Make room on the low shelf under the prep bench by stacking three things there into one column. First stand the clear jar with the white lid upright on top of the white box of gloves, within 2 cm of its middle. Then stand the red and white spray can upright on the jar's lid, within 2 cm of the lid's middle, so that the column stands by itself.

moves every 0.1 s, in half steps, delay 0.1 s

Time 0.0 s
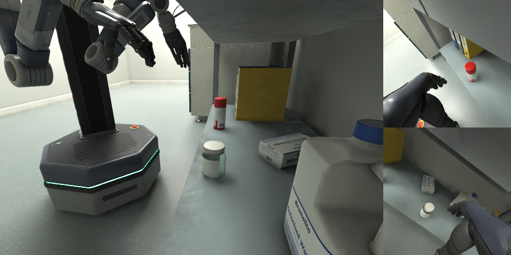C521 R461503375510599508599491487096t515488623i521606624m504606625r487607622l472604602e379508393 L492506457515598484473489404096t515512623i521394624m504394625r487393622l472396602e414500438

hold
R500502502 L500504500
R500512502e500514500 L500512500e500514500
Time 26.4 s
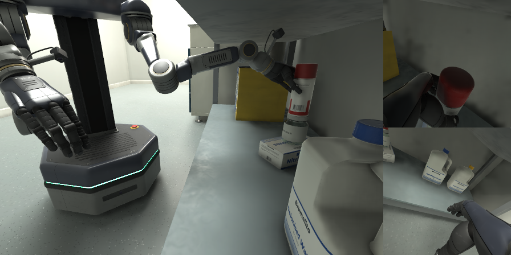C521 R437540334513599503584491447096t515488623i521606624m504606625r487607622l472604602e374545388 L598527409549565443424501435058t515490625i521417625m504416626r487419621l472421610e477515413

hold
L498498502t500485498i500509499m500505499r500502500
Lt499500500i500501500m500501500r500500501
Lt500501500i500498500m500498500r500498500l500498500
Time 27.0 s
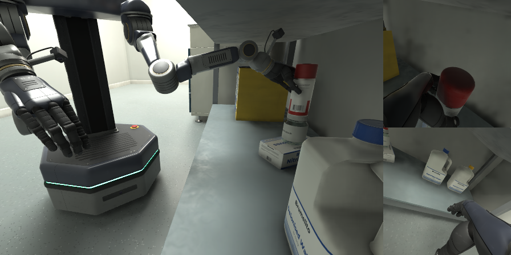C521 R437540334513599503584491447096t515488623i521606624m504606625r487607622l472604602e374545388 L598527409549565443424501435063t515493625i521415625m504414626r487417622l472420610e477516413

L495498506t500508500i500492500m500493500r500490500l500489499
L491498511t500515500i500484500m500485500r500483500l500482495
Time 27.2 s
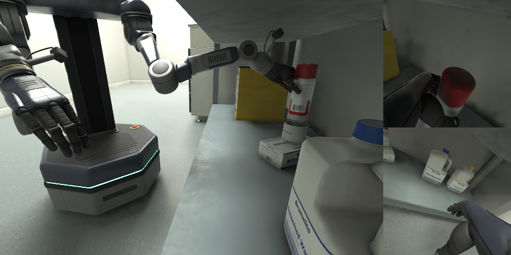C521 R437540334513599503584491447096t515488623i521606624m504606625r487607622l472604602e374545388 L598527410549565443424501436068t515495625i521412625m504411626r487414621l472415610e477516413

L484498516t500518498m500483500r500480500l500481493
L477498526i500489499l501489495
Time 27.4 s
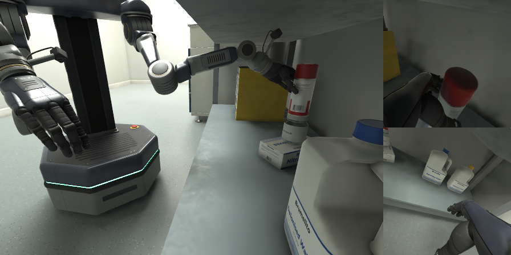C521 R437540334513599503584491447096t515488623i521606624m504606625r487607622l472604602e374545388 L596527411549565443424501435092t515507624i521399626m504400626r487400622l472403606e476517414

L470498535i500495498l500492496
L463500542i500497499
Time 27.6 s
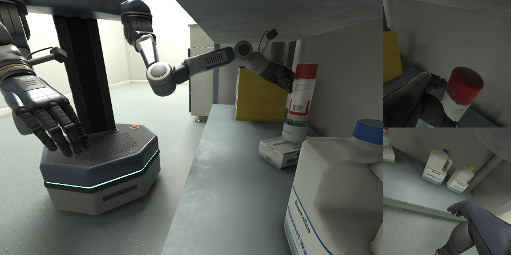C521 R437540334513599503584491447096t515488623i521606624m504606625r487607622l472604602e374545388 L593527415549565443424501435096t515512623i521396625m504394626r487394622l472397603e474519414

L456502549
L449502561
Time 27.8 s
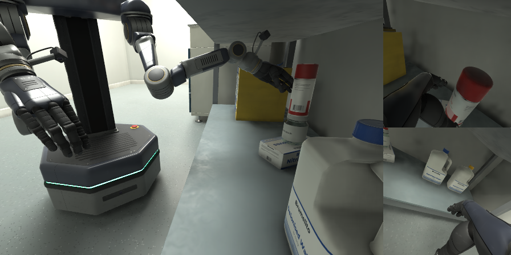C521 R437540334513599503584491447096t515488623i521606624m504606625r487607622l472604602e374545388 L588528421549565443424501435096t515513623i521396625m504394626r487394622l472396602e471523416

L442502568500500502500
L438502569t501499500e474530519
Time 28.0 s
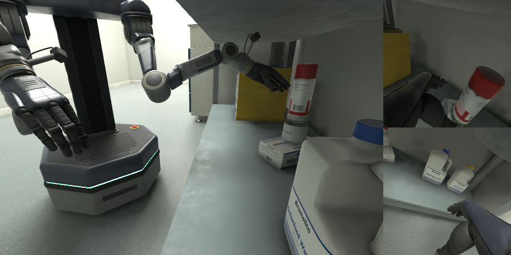C521 R437540334513599503584491447096t515488623i521606624m504606625r487607622l472604602e374545388 L582528428549566443424501435096t515513623i521395624m504394626r487394622l472396602e468527419

L440504570502498502500
L447502562
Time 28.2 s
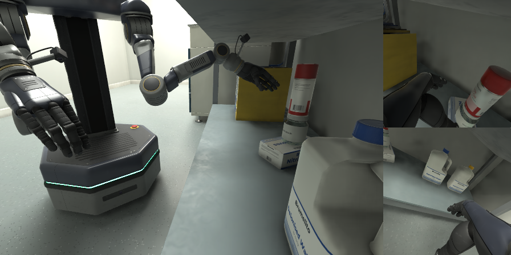C521 R437540334513599503584491447096t515488623i521606624m504606625r487607622l472604602e374545388 L575529436549566443424501435096t515512623i521395624m504394626r487394622l472396602e464530421

L456502551
L468502537
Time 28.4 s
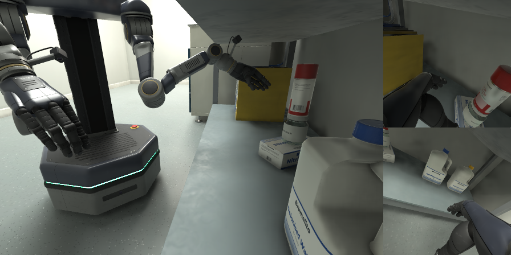C521 R437540334513599503584491447096t515488623i521606624m504606625r487607622l472604602e374545388 L570529442549566444424501435096t515512623i521395624m504394626r487394622l472396602e462533423

L479500524
L488498513500500502500
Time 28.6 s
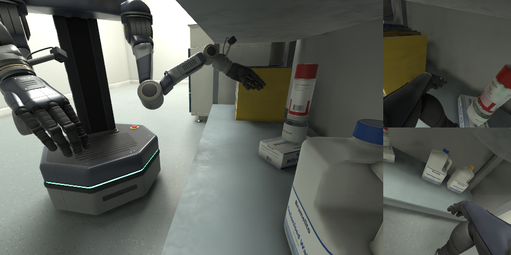C521 R437540334513599503584491447096t515488623i521606624m504606625r487607622l472604602e374545388 L567529444549566444424501435096t515512623i521395624m504394626r487394622l472396602e461534425

hold
hold
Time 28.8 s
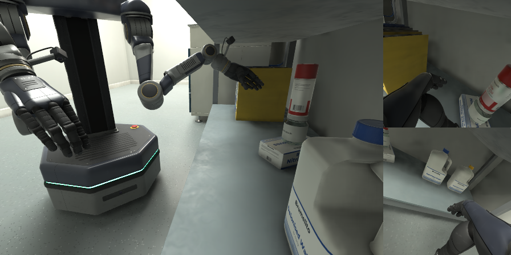C521 R437540334513599503584491447096t515488623i521606624m504606625r487607622l472604602e374545388 L567529445549567444424500435096t515512623i521395624m504394626r487394622l472396602e462534425

hold
hold
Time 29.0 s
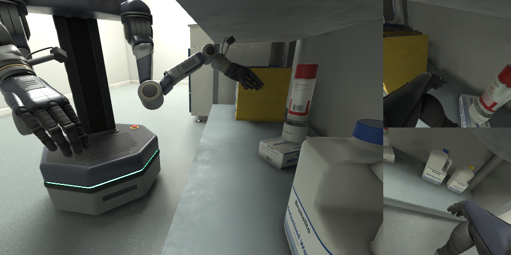C521 R437540334513599503584491447096t515488623i521606624m504606625r487607622l472604602e374545388 L567529445549567444424500435096t515512623i521395624m504394626r487394622l472396602e462534425

L500500500
hold
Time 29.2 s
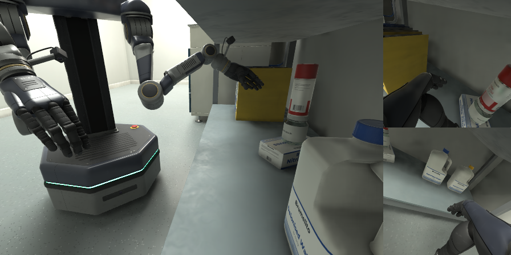C521 R437540334513599503584491447096t515488623i521606624m504606625r487607622l472604602e374545388 L567529445549567444424500435096t515512623i521395624m504394626r487394622l472396602e462534425

L500500500
hold
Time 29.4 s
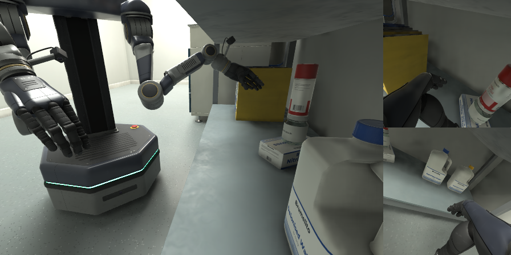C521 R437540334513599503584491447096t515488623i521606624m504606625r487607622l472604602e374545388 L567529445549567444424500435096t515512623i521395624m504394626r487394622l472396602e462534425

hold
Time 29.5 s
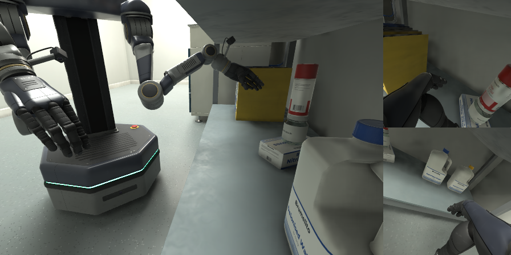C521 R437540334513599503584491447096t515488623i521606624m504606625r487607622l472604602e374545388 L567530445549567444424500435096t515512623i521395624m504394626r487394622l472396602e462534425

hold
hold
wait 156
done
